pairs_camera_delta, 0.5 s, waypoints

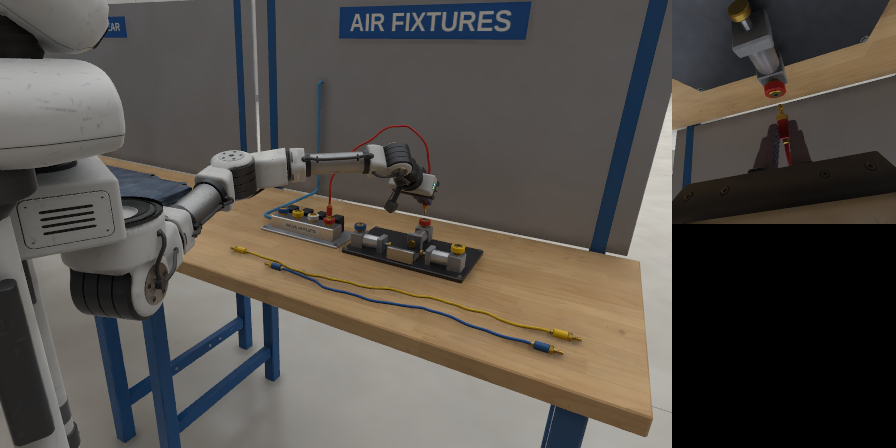R 236 -66 1214, 44 35 82, -82 -22 53, 14. Camera 490, 2 -94 -35

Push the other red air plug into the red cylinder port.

position x=+2 y=+20 z=+5 grip=-14
